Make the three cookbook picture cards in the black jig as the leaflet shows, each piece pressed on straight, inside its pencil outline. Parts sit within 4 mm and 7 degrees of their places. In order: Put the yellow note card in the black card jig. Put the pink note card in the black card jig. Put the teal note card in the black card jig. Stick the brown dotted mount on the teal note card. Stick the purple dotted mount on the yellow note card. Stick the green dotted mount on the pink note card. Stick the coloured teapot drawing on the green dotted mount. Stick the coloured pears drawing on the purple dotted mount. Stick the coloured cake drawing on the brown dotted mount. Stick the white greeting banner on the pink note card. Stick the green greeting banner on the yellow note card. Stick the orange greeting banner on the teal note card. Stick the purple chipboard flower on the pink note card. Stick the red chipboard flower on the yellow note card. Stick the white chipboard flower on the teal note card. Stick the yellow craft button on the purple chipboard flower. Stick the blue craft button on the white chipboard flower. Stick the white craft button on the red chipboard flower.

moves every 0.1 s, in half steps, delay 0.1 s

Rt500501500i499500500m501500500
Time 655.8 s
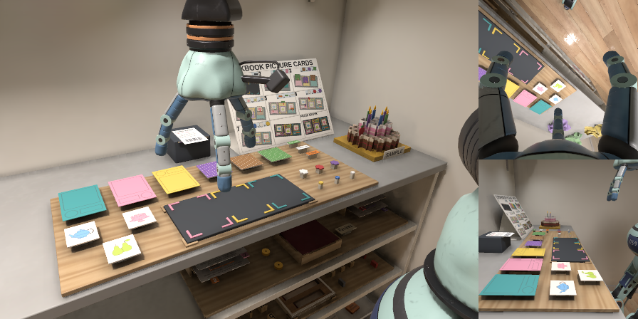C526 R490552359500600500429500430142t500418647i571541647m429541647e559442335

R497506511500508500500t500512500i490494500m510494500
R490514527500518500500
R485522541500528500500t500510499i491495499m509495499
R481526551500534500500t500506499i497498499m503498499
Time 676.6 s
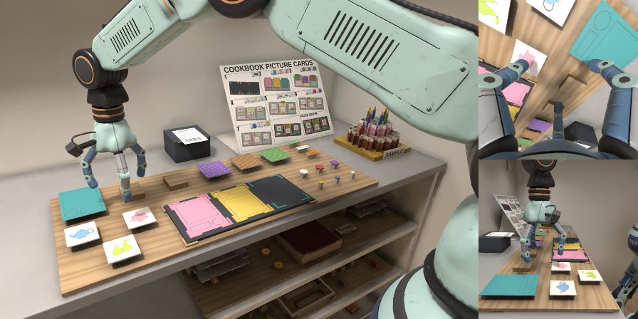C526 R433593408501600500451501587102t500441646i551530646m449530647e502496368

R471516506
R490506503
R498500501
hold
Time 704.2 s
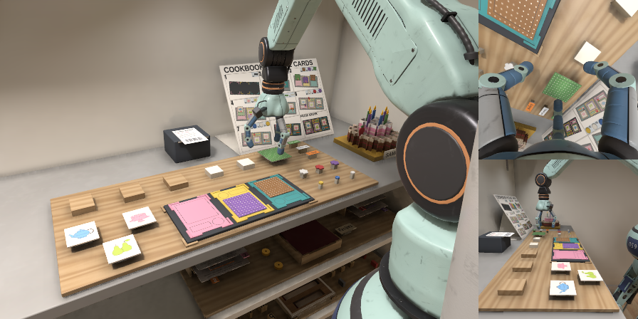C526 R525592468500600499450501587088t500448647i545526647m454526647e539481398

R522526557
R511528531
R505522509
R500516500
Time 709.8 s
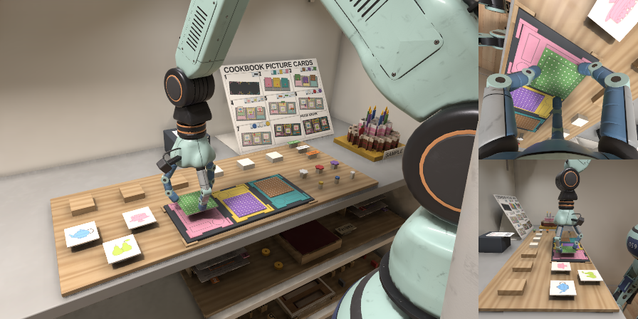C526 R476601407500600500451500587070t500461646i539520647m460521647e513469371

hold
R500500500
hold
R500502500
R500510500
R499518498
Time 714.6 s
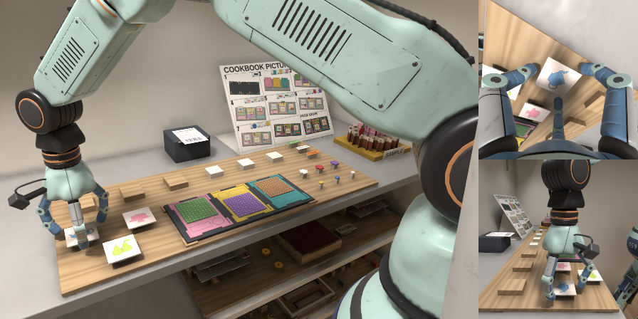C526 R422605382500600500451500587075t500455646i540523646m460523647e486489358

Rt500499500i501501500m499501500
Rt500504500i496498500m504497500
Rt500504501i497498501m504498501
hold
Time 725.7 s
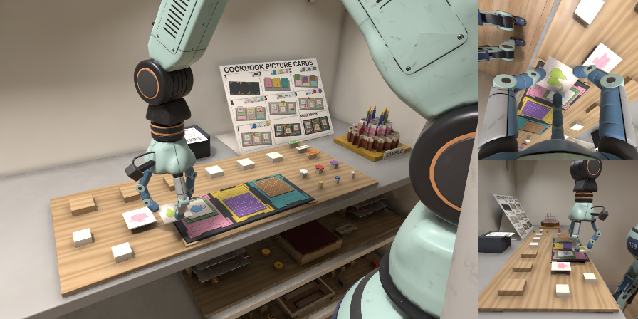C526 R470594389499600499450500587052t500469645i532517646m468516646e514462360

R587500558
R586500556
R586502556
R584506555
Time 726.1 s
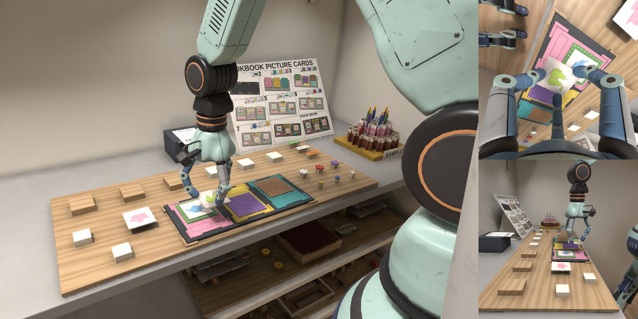C526 R489594402499600500451500587052t500469645i532517646m468516646e522460366

R566514545
R546524531
R525526515
R509524507
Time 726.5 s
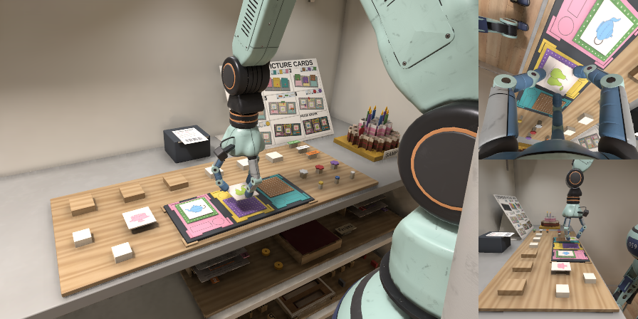C526 R504597412499600500451500587052t500469645i532517646m468516646e527461372

R500516500
R497508499
R500504500
R500502500
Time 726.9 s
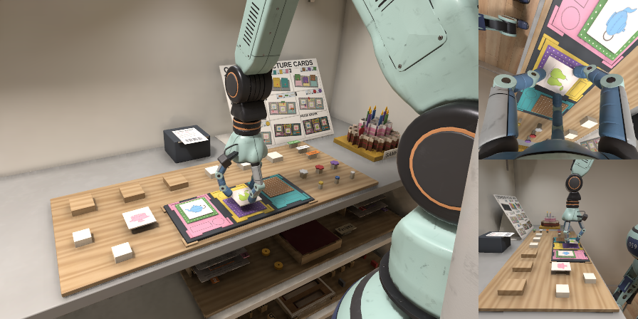C526 R505601413500600500451500587052t500469645i532517646m468516646e526463375

hold
hold
R500510500500498500500
R501520502
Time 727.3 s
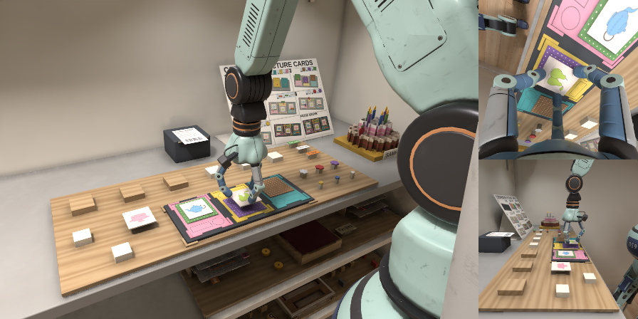C526 R505601413500600500451500587052t500469645i532517646m468516646e526463375

R501520502500498500500
R500516500
R500514500
R500512500
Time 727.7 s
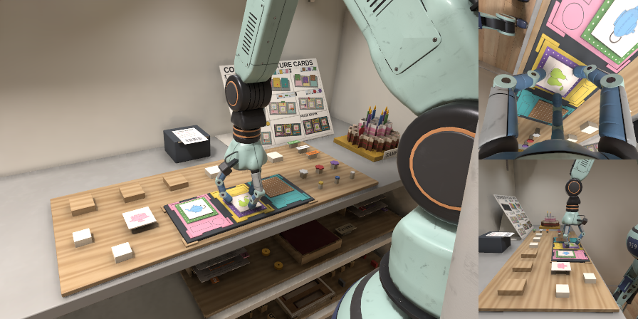C526 R505605413500600500450500586052t500469645i532517646m468516646e525466377

R500508500
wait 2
R500502500t500503499i491497498m509497498
R500500500t500497500i496500499m504501499
Rt500491501i503503500m497504500
Rt500489502i505505501m495506501
Rt500489501i506505501m494506501
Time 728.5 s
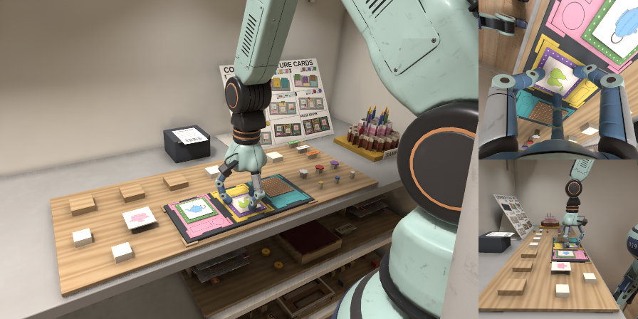C526 R505606413500600500450500586054t500466646i532517646m468516646e525466377

Rt500495500i503503500m497503500
R500496500t500499500i502502500m498501500
R500478500
R495458499
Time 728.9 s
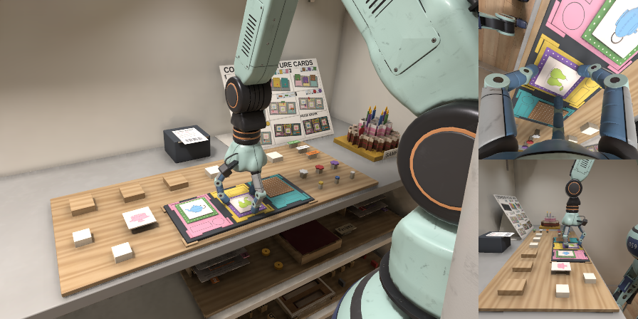C526 R505606413500600500450500586069t500457647i537521646m463522646e525466377

R472446491
R442444485
R418462479
R402482476
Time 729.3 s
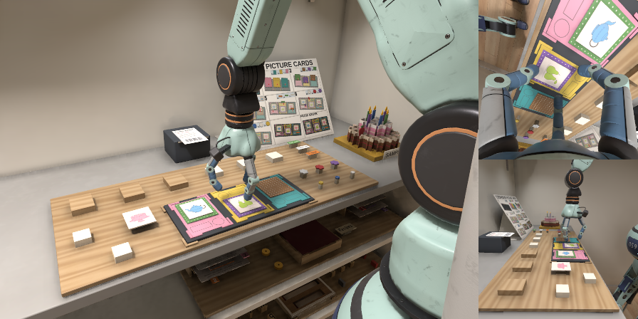C526 R498595411500600500450500586069t500457647i537522646m463521646e526460370

R396496473
R394500474498502501500
R396500473
R396500473
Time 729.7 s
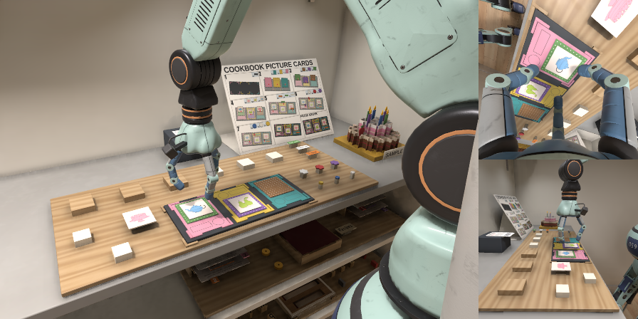C526 R477592405501600500450500587069t500457647i537522646m463521646e517463367

R397504475
R399506474
R418516479
R442524485501502502500
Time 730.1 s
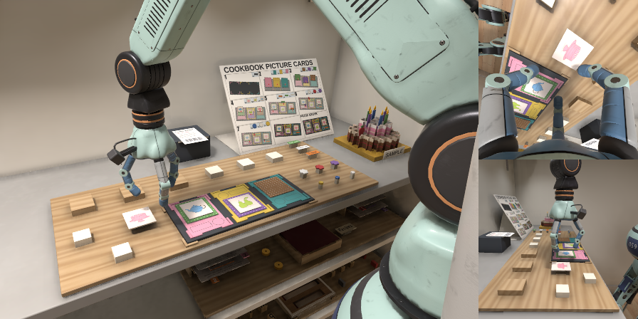C526 R452593398501600500450501587069t500457647i537522646m463521646e504471364

R468528493
R492522498
R500516500
R501508502
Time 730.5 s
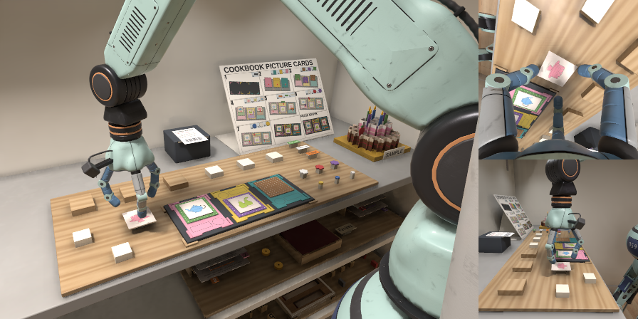C526 R446598397500600500451500587069t500457647i537522646m463521646e500475364

R500504500
R502502499
hold
hold
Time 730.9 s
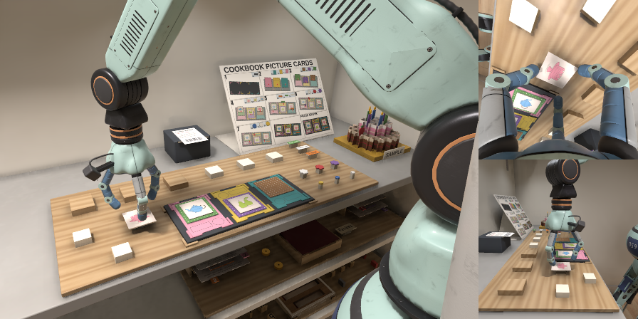C526 R446599397500600500451500587069t500457647i537522646m463521646e500476365

R501512497t500498500i502501500m499501500
R501524497500498500500
R501528497
R502524499
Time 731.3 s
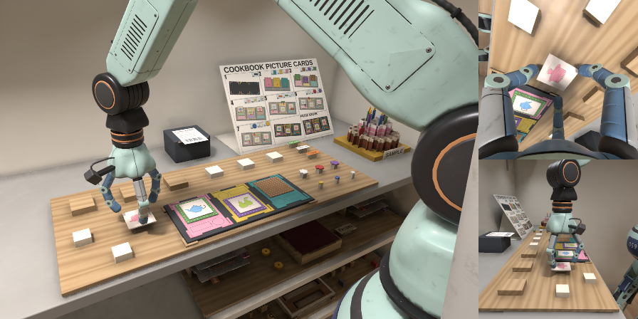C526 R447602396500600500451500587071t500456647i538522646m462522646e499477365

hold
R500504500
hold
hold
Rt500505500i496497500m504497500
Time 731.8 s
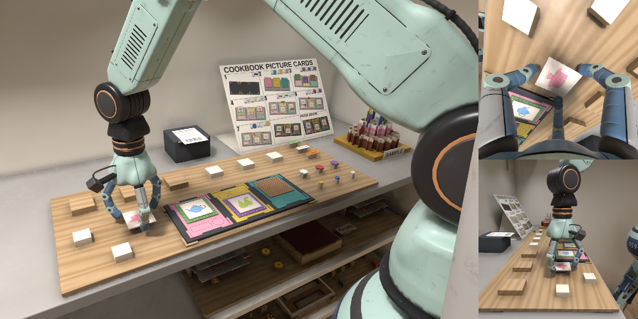C526 R447605396500600500450500587072t500456647i538523646m462522646e498479366

hold
Rt500505500i496497500m504497500
Rt500505500i496498500m504498500
Rt500505500i496498500m504498500
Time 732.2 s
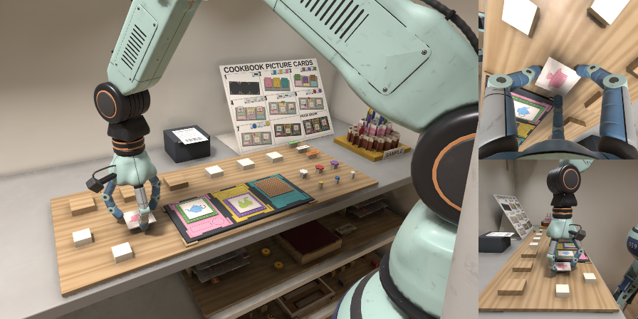C526 R447605396500600500450500587062t500462647i535520646m466519647e498479366

Rt500502500i500501500m500501500
Rt500503499i496498499m505498499
Rt500506498i492496498m508496498
hold
Rt500506499i493496499m507496499
Ri493496499m507496499
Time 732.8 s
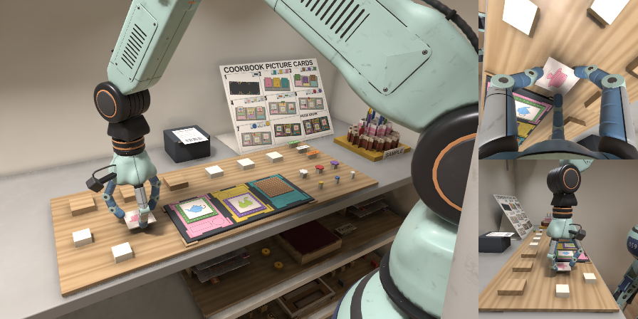C526 R447605396500600500450500587055t500466646i532518646m468518646e498479366

Rt500504499i492496498m509496498
Rt500504499i491495498m510495498
Rt500504499i489495497m511495497
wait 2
R500500500
R500492500
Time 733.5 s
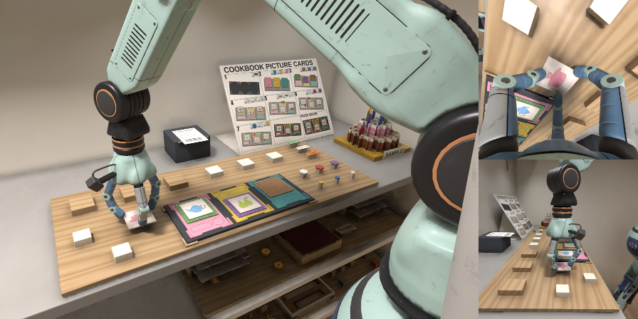C526 R447605396500600500450500587052t500469645i532517646m468517646e498479366

R503474501
R509458504
R538452517
R568460532
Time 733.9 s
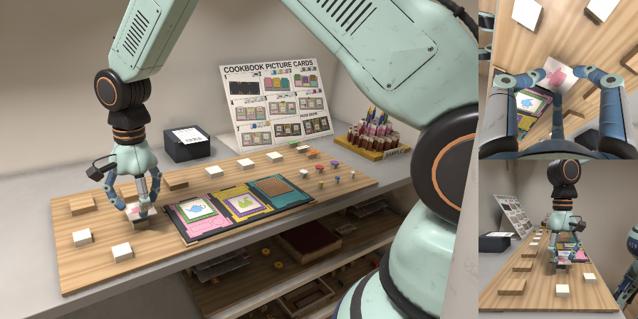C526 R448599397500600500450500587052t500469645i532517646m468516646e500475365

R587474542
R593492543
R595498544
R595500544
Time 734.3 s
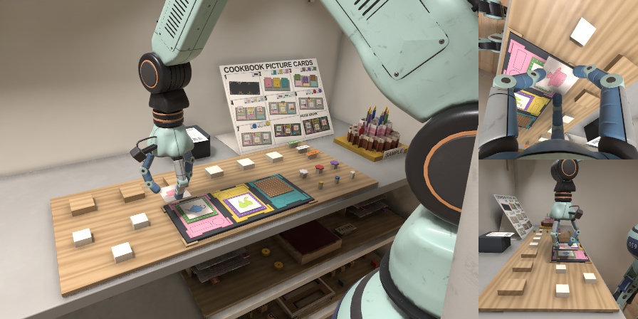C526 R467594406499600500450500587052t500469645i532517646m468516646e511468367

R598500544
R598500544
R596500545
R596500545
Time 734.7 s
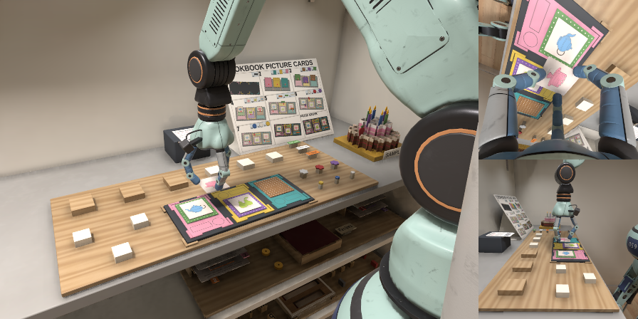C526 R491594418499600500450500587052t500469645i532517646m468516646e523464373

R595500544
R595500544499502498500
R594502545
R591506544
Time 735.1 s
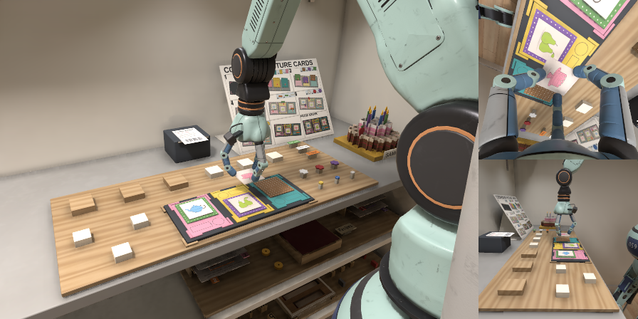C526 R512594428499600499451500587052t500469645i532516646m468516646e532463378

R576516534
R554524524
R529526513
R509524504
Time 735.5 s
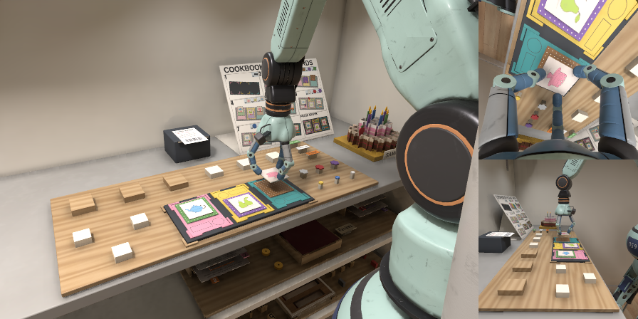C526 R524599434500600499451501587052t500469645i532516646m468516646e537466384

R500516500
R497510499
R500504500502500499500
hold
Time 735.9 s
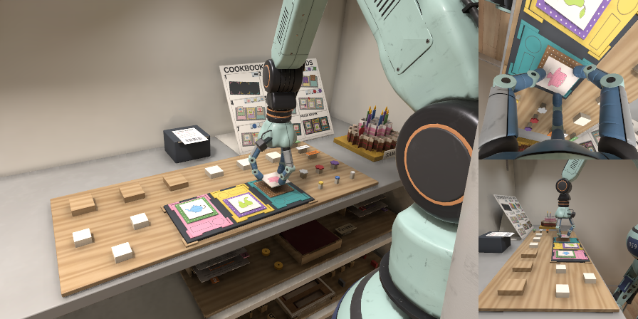C526 R524601434500600500451500587052t500469645i532516646m468516646e536467385

hold
R498510501
R498520501
R498520501
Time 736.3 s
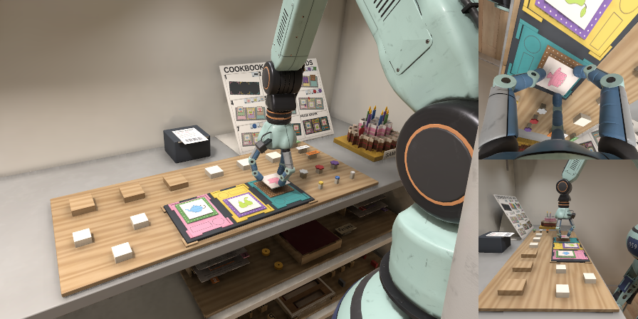C526 R524602434500600500451500587052t500469645i532516646m468516646e536468385

R500516500
R500514500
R500512500
R500508500
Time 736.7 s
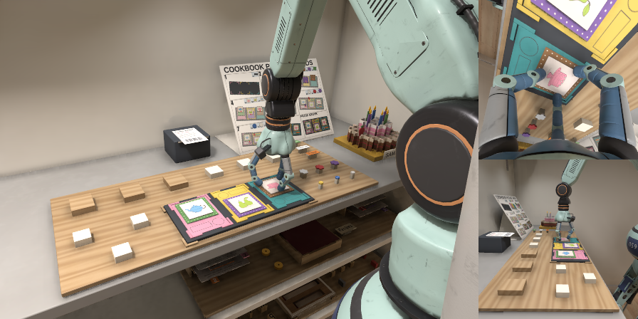C526 R524606434500600500451500587052t500469645i532516646m468516646e535470388

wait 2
R500504500t500503499i491497498m510497497
R500500500t500497500i496500499m504500499
Rt500491501i503504500m497504500
Rt500489502i505505501m495505501
Rt500490501i506506501m494506501
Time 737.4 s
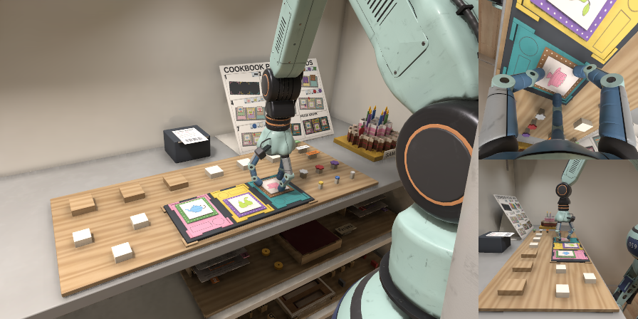C526 R524606434500600500451500587058t500463646i533518646m468517646e535470388

Rt500496500i503503500m496503500
R500496500i502502500
R500480500
R501460502500502500500
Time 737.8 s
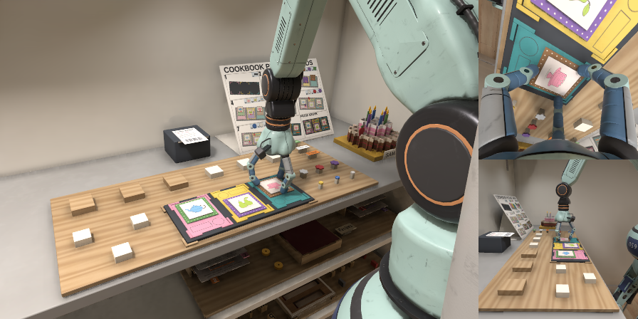C526 R524605434500600500451500587069t500457647i537522646m463521647e535470388

R504450507500512500500
R508450514500526500500i500499500m501500500
R512458525498534501500
R516466535498536501500
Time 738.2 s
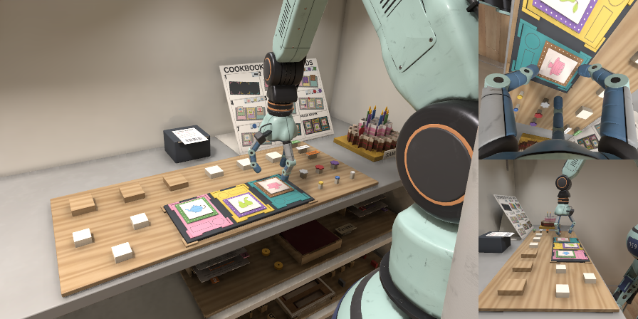C526 R525596436500600500460500592070t500457646i537522646m463522646e538465383

R520478542500536500500
R523486547500536500500
R525494550500538500500
R525498550502536499500
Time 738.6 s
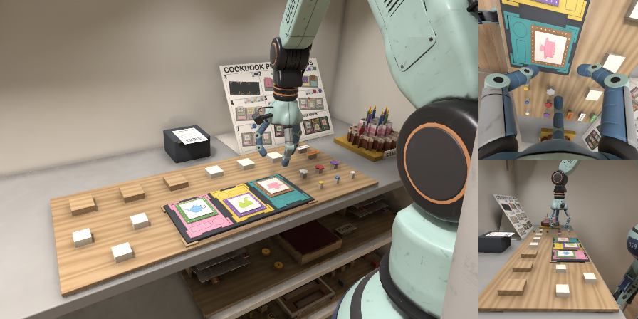C526 R529590444499600500486500599069t500457646i537521646m463522646e541466384

R524500549501536497500
R524500549500536500500
R524502549500536500500
R525500550502538499500
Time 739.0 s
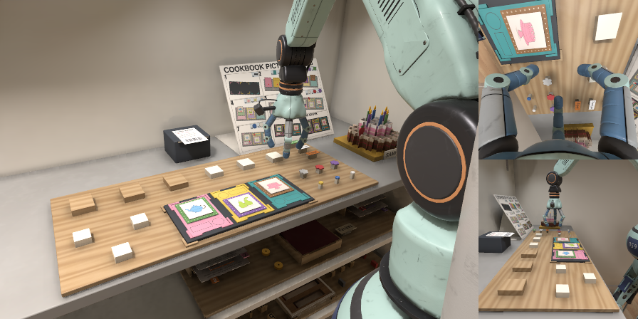C526 R535590457500600499517501598069t500457646i537521646m463522646e544472392

R525500550502538499500
R526500548500536500500
R524500549500536500500
R524502549502536499500
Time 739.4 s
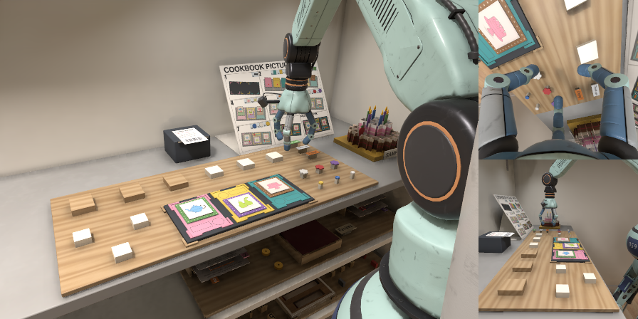C526 R540590466500600499541501591069t500457646i537521646m463522646e546476396

R525502550502536499500
R525500550501536502500
R524500549501536502500
R524502549502536499500
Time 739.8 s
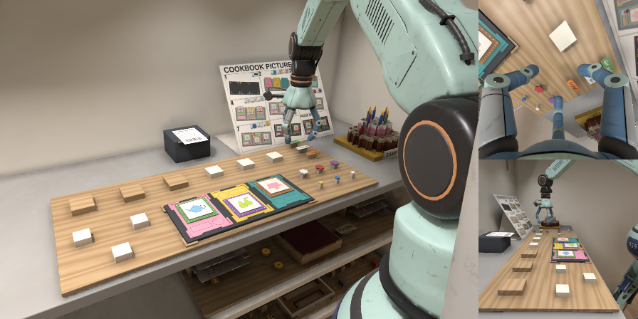C526 R545590477500600499565501576069t500457646i537521646m463522646e549484402

R523504547502536499500
R524506549502536499500
R522514545500526500500
R518524538500516500500
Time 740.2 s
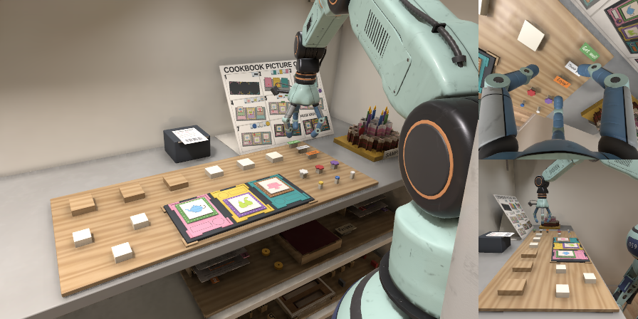C526 R550591489500600500585500553069t500457646i537521646m463522646e553497410

R509528520
R504524507502502499500
R500514500
R500510500
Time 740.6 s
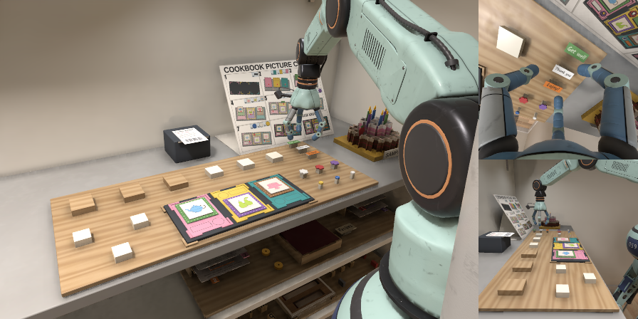C526 R552596493500600500587500549069t500457646i537521646m463522646e554503412

hold
hold
hold
R499514498t500512500i490495500m510494500
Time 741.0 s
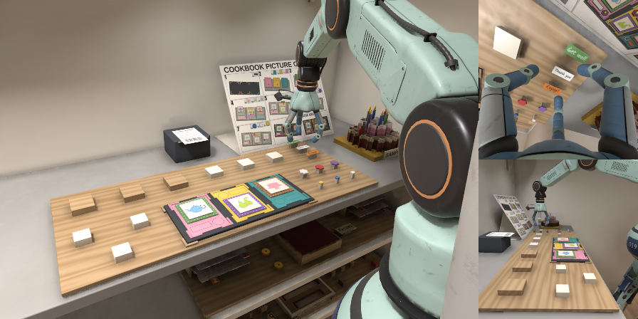C526 R552597493500600500587500549069t500457646i537521646m463522646e554503412

R497528499500498500500
R498530501t500512500i490494500m510494500
R500526500t500512500i490494500m510494500
R500522500t500502499i497499499m502498499
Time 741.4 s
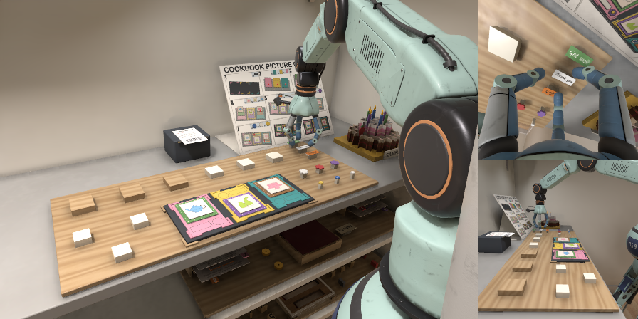C526 R552602493500600500587500550044t500471647i527515647m474515647e553506413

R500518500t500510496i488493495m512493495
Rt500503500i496498500m504498500
Ri499499502m501499502
R500500500t500497502i502501502m498501502
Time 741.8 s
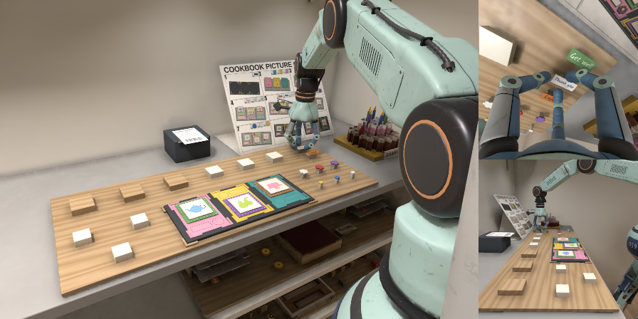C526 R552605493500600500587500550028t500478646i519511646m481511646e553507413

Rt500508497i489494495m511494495
Rt500505500i495497500m505497500
Rt500510501i492496501m508496501
Rt500499501i501501501m500500501
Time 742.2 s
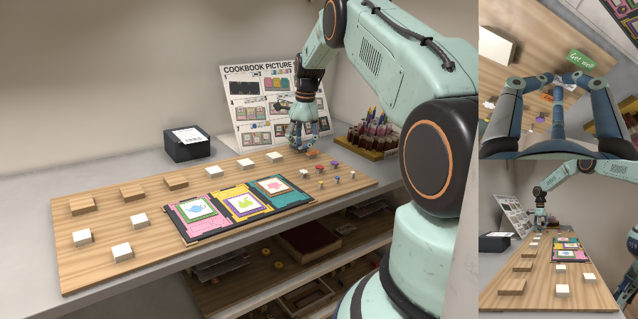C526 R552605493500600500587500550015t500484646i514508646m486508646e553507413

Rt500503499i496497498m505497498
Rt500505498i494496497m507496497
Rt500505499i494497499m506497498
Ri494497498m507497497
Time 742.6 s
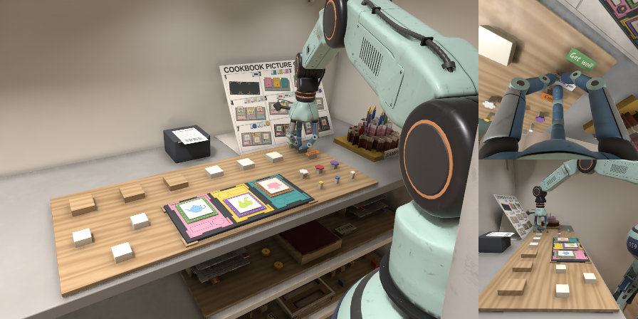C526 R552605493500600500587500550011t500488645i513507646m487507646e553507413

Rm507497497
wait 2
R497498499
R497490499
R496472498i495499498m506498498
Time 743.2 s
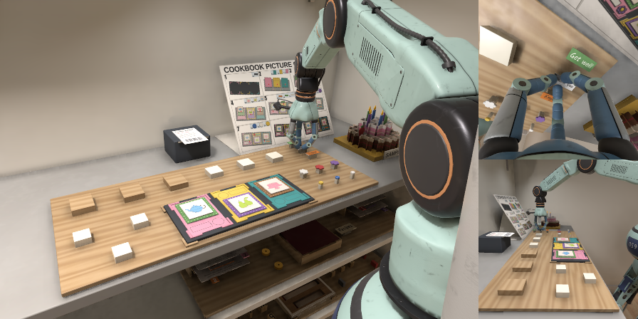C526 R552604493500600500587500550010t500489645i513505646m487506646e553507413

R494458490t500499500i496500498m505499498
R473456462
R450464434m504499498
R437480416
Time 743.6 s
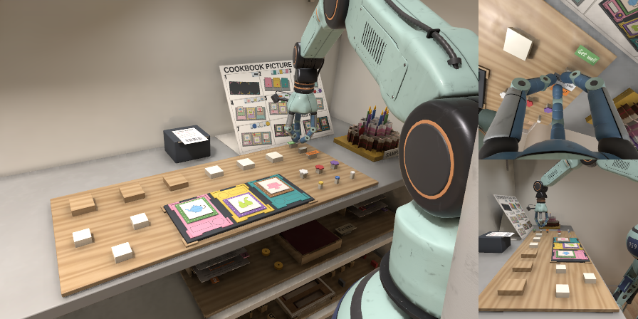C526 R548596487500600500587500550010t500488645i513506646m487506646e552498410

R502500503500500500500t500501500m505499498
hold
hold
hold
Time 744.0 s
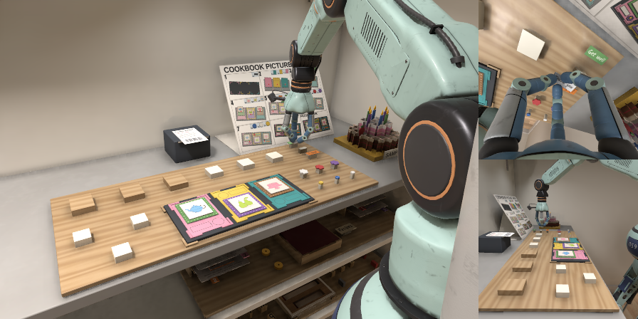C526 R547596486500600500587500550010t500489645i513506646m488505646e550494408

hold
Ri495499498m505499498
Ri494499498
R499502498t500501499i494498497m506498497
